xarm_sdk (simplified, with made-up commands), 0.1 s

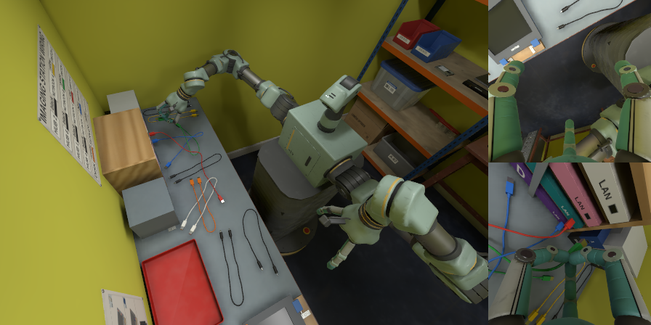R 522 -469 950, 64 -13 -76, 19 -93 32, 1, tips 0 -9 133, 6 4 130, -8 7 133. L 270 334 1126, 0 0 -100, 0 -100 0, 142, tips 0 82 147, 71 -41 147, -71 -41 147. Base. Camera 630 328 1714, -34 -45 -82, -86 49 9
right.set_servo_cartesian([521.8, -468.5, 949.7, 157.0, -34.8, 25.4])
right.set_gripper_position(7)
right.move_thumb(0.0, -8.6, 132.6)
right.move_index(5.6, 3.5, 129.7)
right.move_middle(-8.2, 6.6, 132.6)
left.set_servo_cartesian([269.9, 334.0, 1125.7, -179.8, -0.1, 0.0])
left.set_gripper_position(850)
left.move_thumb(0.0, 82.0, 146.6)
left.move_index(71.1, -41.1, 146.5)
left.move_middle(-71.1, -41.0, 146.5)
base.move(0.0, 0.0, 0.0)

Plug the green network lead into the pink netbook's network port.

right.set_servo_cartesian([538.9, -459.9, 947.2, 157.0, -35.5, 31.4])
right.set_gripper_position(2)
right.move_thumb(0.0, -1.8, 128.2)
right.move_index(1.0, 0.4, 126.5)
right.move_middle(-0.2, -0.5, 125.5)
left.set_servo_cartesian([269.8, 334.2, 1125.7, -179.8, -0.1, 0.0])
base.move(0.1, 0.0, 0.0)
